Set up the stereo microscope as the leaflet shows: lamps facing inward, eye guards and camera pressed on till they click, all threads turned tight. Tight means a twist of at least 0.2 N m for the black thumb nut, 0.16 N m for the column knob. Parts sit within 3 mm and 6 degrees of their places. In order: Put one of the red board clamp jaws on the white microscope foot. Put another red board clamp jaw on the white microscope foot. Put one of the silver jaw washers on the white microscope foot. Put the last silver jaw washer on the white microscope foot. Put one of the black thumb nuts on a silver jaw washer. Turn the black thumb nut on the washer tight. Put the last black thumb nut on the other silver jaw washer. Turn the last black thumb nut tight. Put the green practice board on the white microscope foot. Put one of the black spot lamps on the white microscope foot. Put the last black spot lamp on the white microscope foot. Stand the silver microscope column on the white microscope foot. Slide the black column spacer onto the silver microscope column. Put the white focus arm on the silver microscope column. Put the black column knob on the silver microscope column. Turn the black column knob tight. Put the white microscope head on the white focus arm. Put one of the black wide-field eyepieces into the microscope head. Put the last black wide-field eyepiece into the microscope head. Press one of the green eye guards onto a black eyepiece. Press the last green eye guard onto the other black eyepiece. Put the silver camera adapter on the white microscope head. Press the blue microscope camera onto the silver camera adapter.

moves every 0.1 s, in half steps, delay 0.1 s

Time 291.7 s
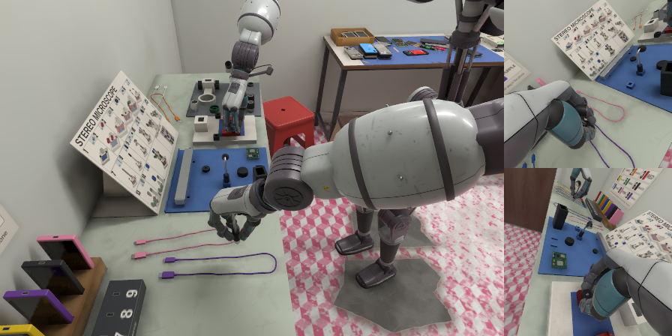C540 R480651494500600500453500412016t522537653i533574654m509574654e530539607 L487638362500600500594500466005t522456652i534433654m509429653e609531328

R500500500500512500500i498489496
R500500500500522500500t502521494i498488496m500491496
R500500500500532500500t502523493i498487496m500490496
R500500500500538500500
R500500500501538502500t505525492i498487495m499489495
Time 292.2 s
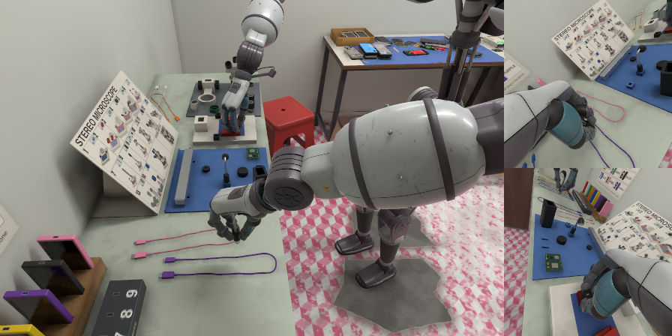C540 R480651494501600500435500424014t518538652i534571654m509574654e533546610 L487638362500600500594500466005t522456652i534433654m509429653e609531328

R498500501501538502500t507527491m499488494
R498500501501538502500m499487494e503522498 Lt504475490
R498500501501538502500t509528490i497488495
R498498501501538502500t510528490
R498498501500538500500
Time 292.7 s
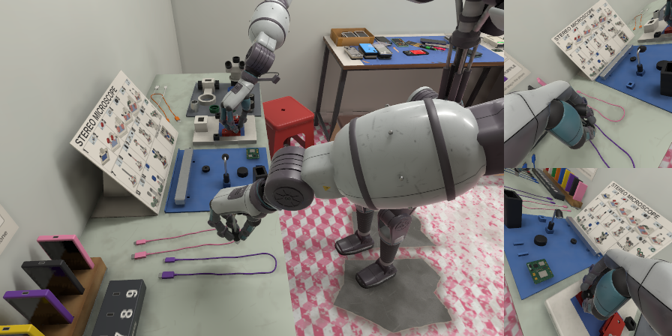C540 R480651494500600500415500448012t516539652i534570654m510574654e534551610 L487638361500600500594500466004t522456652i534433654m509429653e609531328

R498500501500540500500t512527490m498486493
R498500501501540502500e491516482
R498498501501538502500t514527490
R498498501502538499500
R498498501502536499500
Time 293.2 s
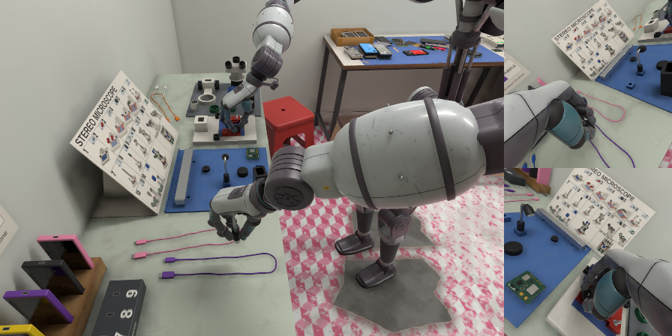C540 R480651494500600499401500483012t515540652i534570654m508574654e533558605 L487638361500600500594500466004t522456652i534433654m509429653e609531328

R499498503503524501500
Rt515528491i496487495
hold
R499498503500502500500
Rt516528490
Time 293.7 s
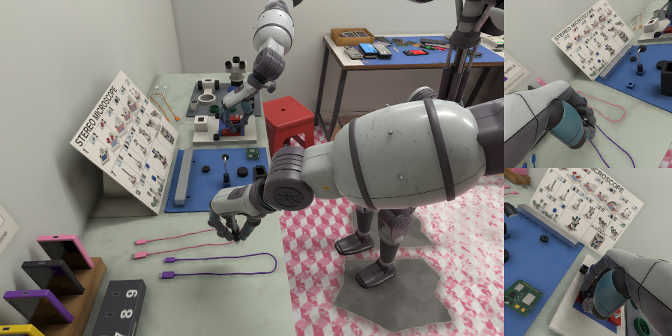C540 R480651494499600500400499493012t515539652i534570654m508574654e532559603 L487638361500600500594500466004t522456652i534433654m509429653e609531328

hold
R498500504502504499500
R498500504502514499500t517528490i497486494
R499500503502524499500
R499500503500532500500e487510475
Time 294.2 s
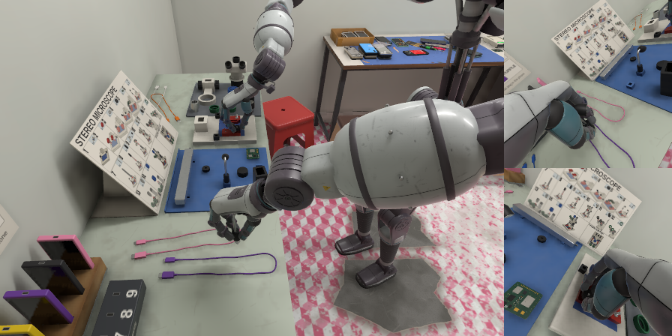C540 R480651494500600500400500501013t518539652i534570654m508574654e531561601 L487638361500600500594500466004t522456652i534433654m509429653e609531328

R499500503500534500500
R499500503502534499500
R499500503502532499500
R499500503502520499500
Rt517529489
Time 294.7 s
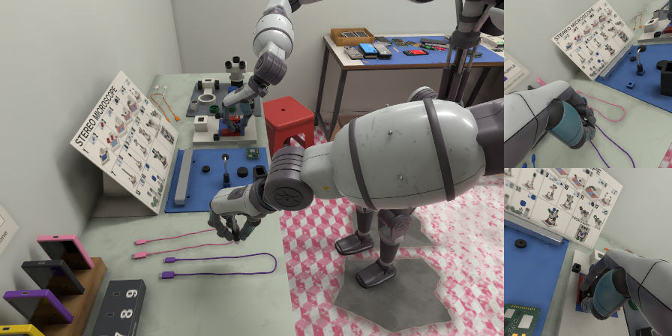C540 R480651494500600500403500526013t518539652i534570654m508574654e529564596 L487638361500600500594500466004t522456652i534433654m509429653e609531328

hold
hold
Rt509515496i498493497m500493497
R499498503t499500500i500499500m500499500
Rt500499500i500501500m500501500
hold
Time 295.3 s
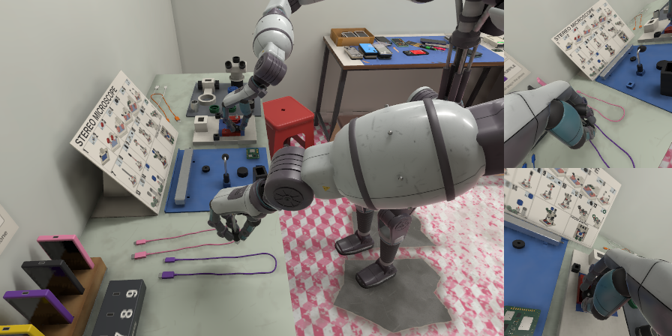C540 R480651494500600500404500527015t516537653i535570654m508575655e529564596 L487638361500600500594500466004t522456652i534433654m509429653e609531328

Rt502500500i499501500
Rt502500500i499501500m500501500
Rt502496500i500505500m500505500
Rt504493500i500512500m500509500
Rt504493500i500514499
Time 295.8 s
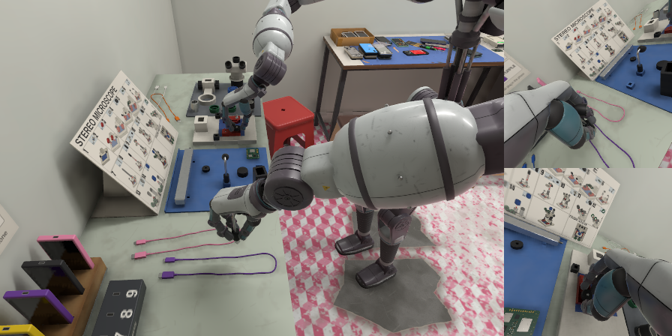C540 R480651494500600500404500527023t518534653i535576654m508579654e529564596 L487638362500600500594500466004t522456652i534433654m509429653e609531328

Rt502498500i499508500
R500496500t501501500i499502500m501501500
R499484498
R499470498i500498500
R499464498500498500500
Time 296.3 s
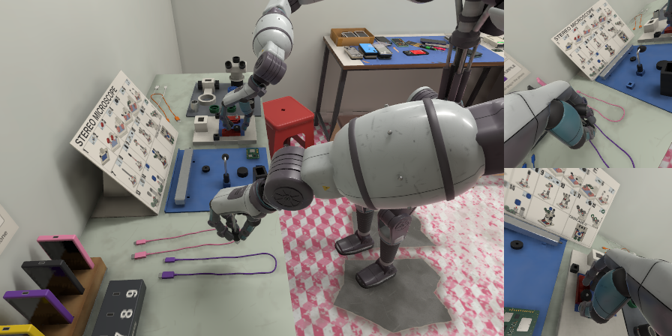C540 R480650494500600500404500527034t521531653i534586654m509585654e529564596 L487638362500600500594500466004t522456652i534433654m509429653e609531328

R502468499e497480507
R502480499
hold
hold
hold
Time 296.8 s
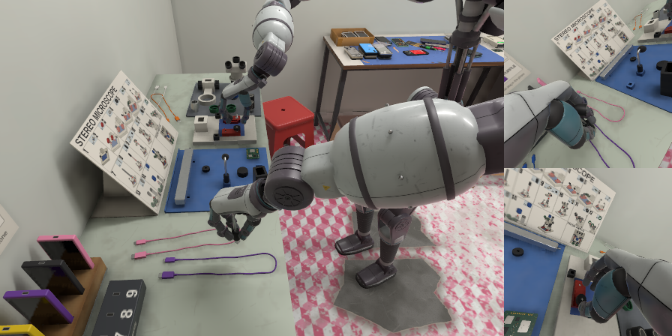C540 R480643494500600500404500527033t521531653i534584654m509584654e528560597 L487638362500600500594500466004t522456652i534433654m509429653e609531328

R497492495500490500500
R494486487500480500500
R489484479500470500500
R487490473500464500500
R485494469500462500500
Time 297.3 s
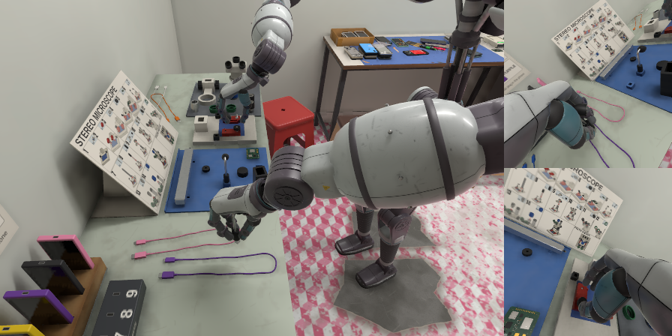C540 R479641492500600500401500514033t521531653i534584654m509584654e528559598 L487638362500600500594500466004t522456652i534433654m509429653e609531328

R482496469500462500500e496482500
R481496467497462499500e494482499
R483496466497462499500e494486499
R484502468498462501500e493490497
R484502468498462501500
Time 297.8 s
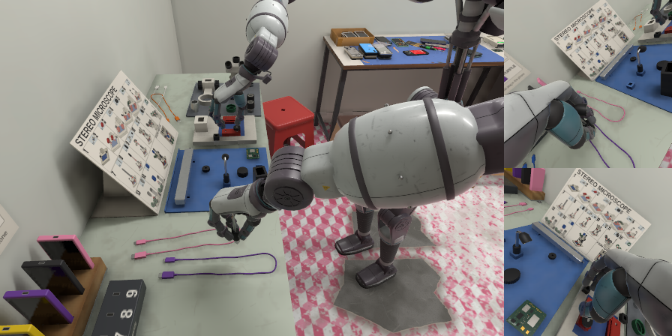C540 R474640482500600501403500476033t521531653i534584654m509584654e526554597 L487638362500600500594500466004t522456652i534433654m509429653e609531328

R483500466497462499500
R486500466499460498500
R484504468500460500500
R483504466498462501500
R483504466497462499500e484482479
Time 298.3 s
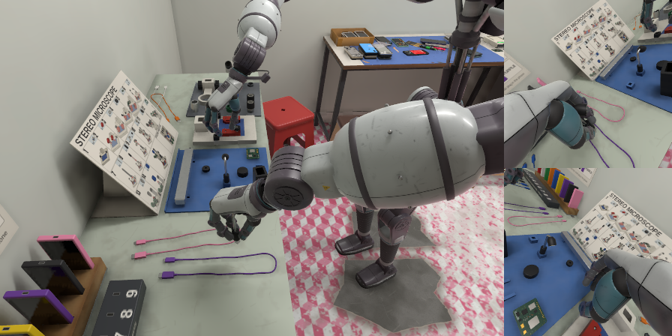C540 R470641474500600502416501446033t521531653i534584654m509584654e524552594 L487638362500600500594500466004t522456652i534433654m509429653e609531328

R484504468497462499500e482478476
R482504469497462499500
R484506468499462498500
R483506466499462498500
R484506468500462500500
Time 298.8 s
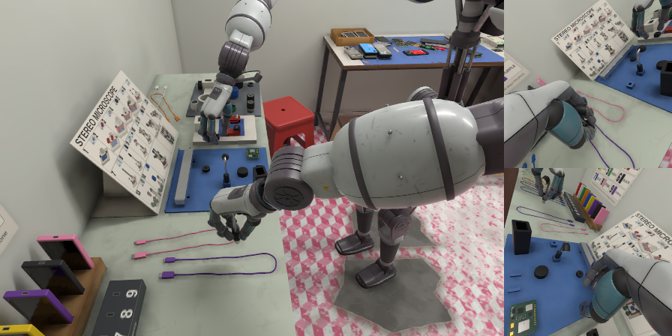C540 R466642465500600501440500420033t521531653i534584654m509584654e519547586 L487638362500600500594500466004t522456652i534433654m509429653e609531328

R484506468500462500500
R484506468498462501500
R482508469497462499500
R484510468499462498500
R484510468500462500500
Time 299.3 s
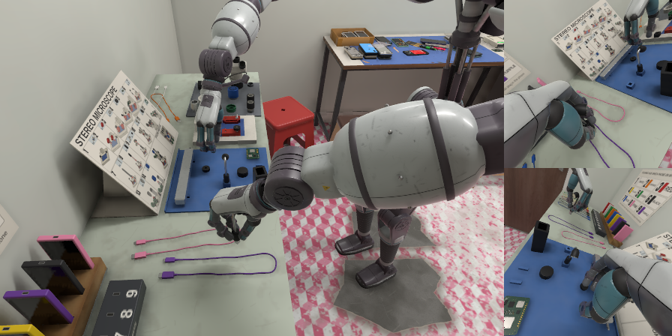C540 R461644457500600500471500404033t521531653i534584654m509584654e514547575 L487638362500600500594500466004t522456652i534433654m509429653e609531328

R484512468500462500500
R485514469500462500500
R486514471500462500500e493530438
R488514474501466502500
R489514479501472502500
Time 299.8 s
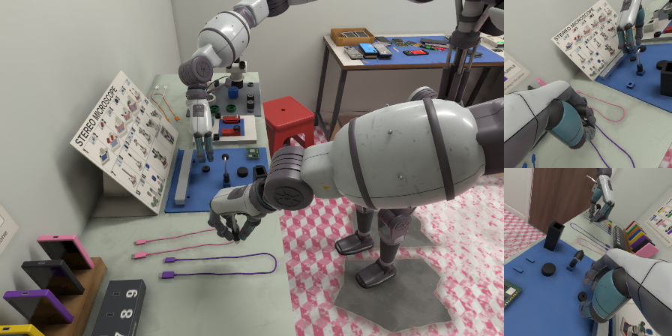C540 R457648448500600500509500400033t521531653i534584654m509584654e513559558 L487638362500600500594500466004t522456652i534433654m509429653e609531328

R494516487500478500500
R496512493500484500500
R498506497
R499504498500496500500
hold
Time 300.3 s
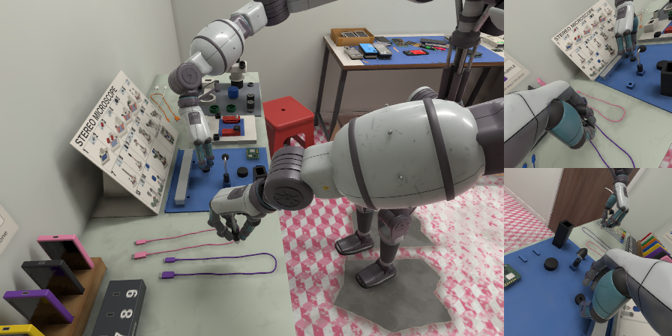C540 R456650445500600500524500403033t521531653i534584654m509584654e513562552 L487638362500600500594500466004t522456652i534433654m509429653e609531328

hold
hold
R500518500
R500534500
R503544501
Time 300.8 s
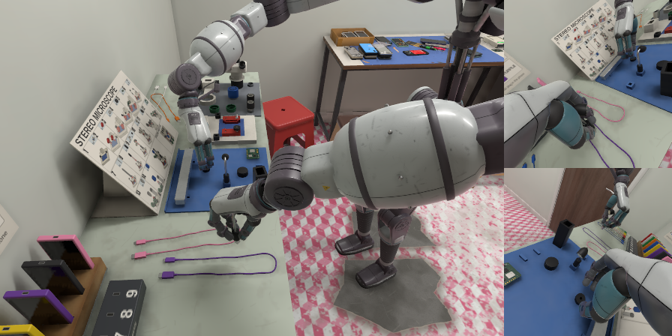C540 R455652445500600500525500403033t521531653i534584654m509584654e513563551 L487638362500600500594500466004t522456652i534433654m509429653e609531328

R500536500
R500522500501500502500
hold
hold
hold
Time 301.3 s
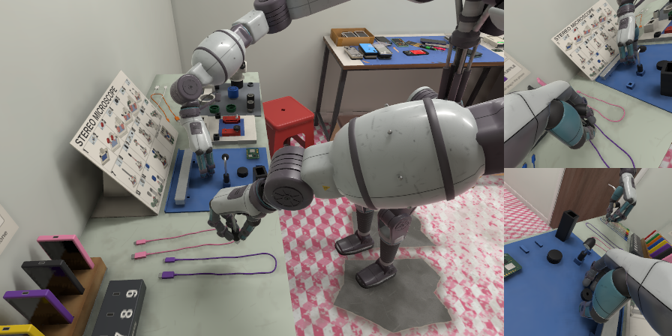C540 R456659445500600500525500403033t521531653i534584654m509584654e514567548 L487638362500600500594500466004t522456652i534433654m509429653e609531328

Rm500499500
Rt500504500i500497500m500495500
hold
Ri500496500m500495500
Rt500504500i500497500m500495500
Ri500496500m500495500
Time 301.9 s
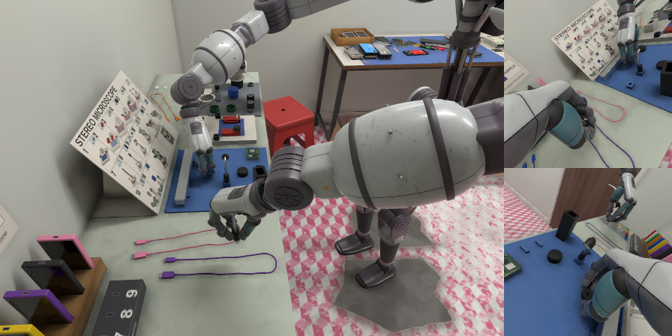C540 R456659445499600500525500403026t521534653i534581654m509579654e514567549 L487638362500600500594500466004t522456652i534433654m509429653e609531328

Rt500503500i500496500m500495500
Rt500504500i500496500m500495500
Rt500499500i500496500m499500500
Ri500496501m500501500
Ri500496501
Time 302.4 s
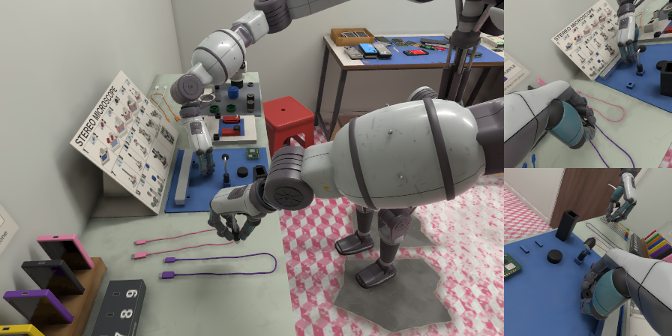C540 R456659445499600500525500403018t521536653i534575654m509574655e514567549 L487638362500600500594500466004t522456652i534433654m509429653e609531328

Rt500505499i499500499m500497499
Rt501512498i499498498m499494498
Rt502517496i499495497m499492497
Rt502517496i499494498
R500492500t501511497i499495498m500495498e496490500
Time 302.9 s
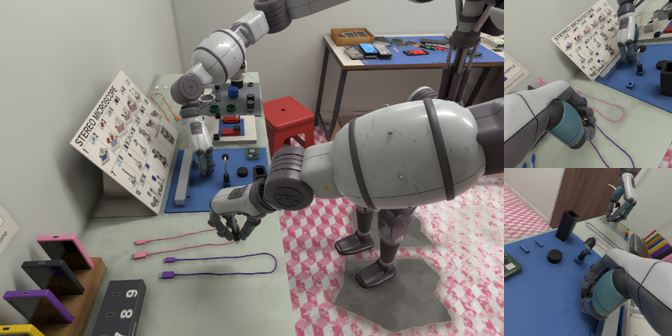C540 R456659445499600500525500403015t521538653i534574654m509573654e514567549 L487638362500600500594500466004t522456652i534433654m509429653e609531328

R501484502500498500500e496484505
R504474514500490500500e496484512
R509470530500482500500e497486521
R515470552500472500500i499494499m500494498e500486533
R521470570502464499500t501513497m500493498e501484542
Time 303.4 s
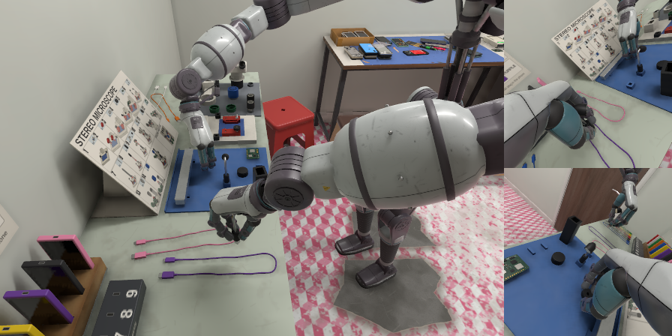C540 R457654448499600500532501405015t522538653i534574654m509573654e513564552 L487638361500600500594500466004t522456652i534433654m509429653e609531328

R525474579501460497500t501514496i499492498m500492497e502486544
R526478578501460497500t501515496e504488543
R525478579501462497500e505486542
R523480580502462499500e506484539
R526484581502460499500e507484536
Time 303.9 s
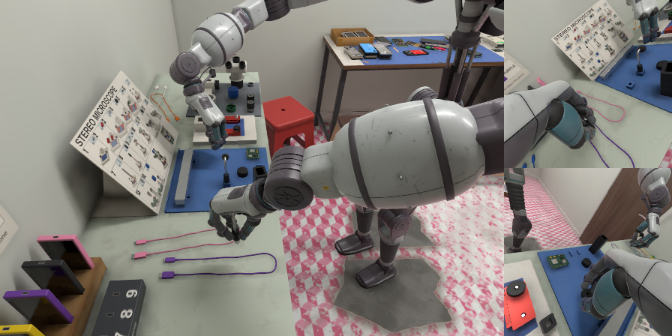C540 R463648467499600499562500421015t522539653i534574654m509573655e514560564 L487638362500600500594500466004t522456652i534433654m509429653e609531328

R526484581502460499500e507486536
R526486581502460496500e507486536
R527490583502460496500e507486536
R526490581503460498500e509486537
R524486582502462499500e510482538
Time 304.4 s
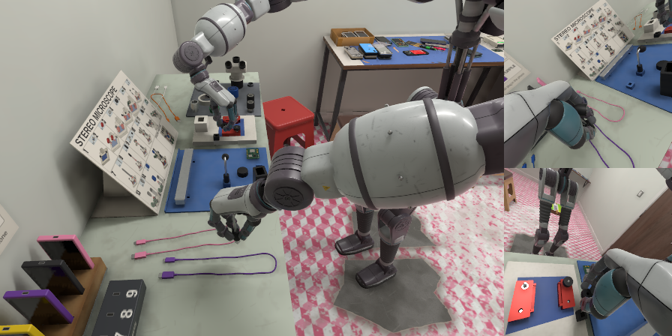C540 R470644489499600499586500448015t522539653i534574654m509573655e517556576 L487639362500600500594500466004t522456652i534433654m509429653e609531328

R526490581502462499500
R527496580502462499500
R522500571503464498500
R518504562503470498500
R514508544502478499500
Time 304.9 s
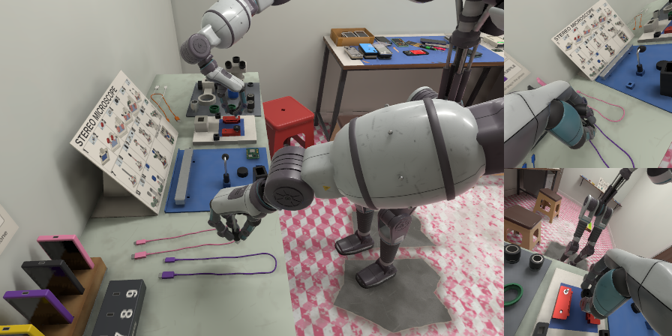C540 R476642510499600499598501480015t522539653i534574654m509573655e520553587 L487638362500600500594500466004t522456652i534433654m509429653e609531328

R509510530502484499500t500512497i498494498m499493497
R505508516502490499500t501514496i498493497m499492496
R503506508502494499500t500510497i499495498m499494497e497494499
R500504504
Rm500495498
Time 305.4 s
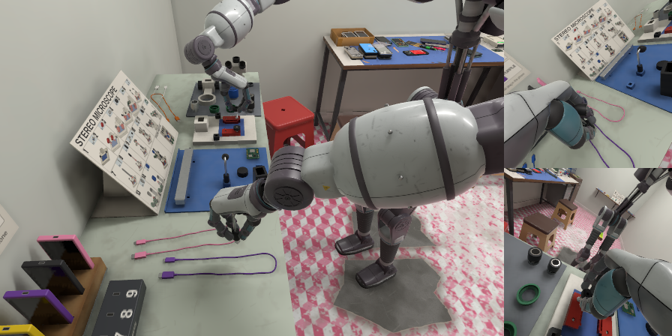C540 R479644517499600500600501493015t521538653i534574654m509573654e522552590 L487638362500600500594500466004t522456652i534433654m509429653e609531328

hold
hold
R503508501
R503514501499500498500
R502514499497500499500
